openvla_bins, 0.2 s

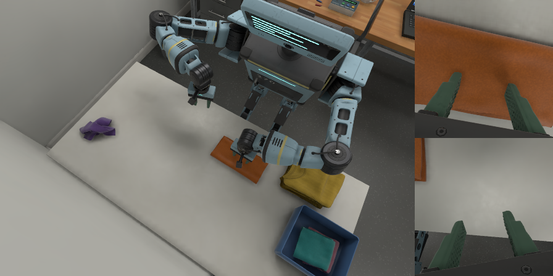R -24 -159 1098, 0 42 91, -97 -22 9, 50. L 160 93 1127, 0 41 91, -83 -51 23, 59. Base. Camera 1898, 1 -41 -91

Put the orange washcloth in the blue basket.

127 126 128 128 132 135 116 128 130 133 128 128 128 136 128 128 128
